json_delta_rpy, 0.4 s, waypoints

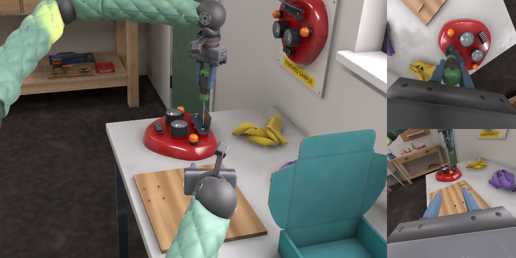R 669 209 963, -16 95 -27, 99 16 -1, 50. L 619 641 995, -3 -2 -100, -85 52 2, 32. Camera 741 -809 1608, -9 88 -47, 99 12 4

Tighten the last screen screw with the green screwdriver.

{"right": {"position": {"x": 0.2, "y": 0.0, "z": 0.0}, "rotation": {"roll": -0.1, "pitch": 0.0, "yaw": 0.0}}, "left": {"position": {"x": 1.0, "y": 0.8, "z": -4.0}, "rotation": {"roll": -0.4, "pitch": -0.9, "yaw": -34.9}, "grip": 0.00}}
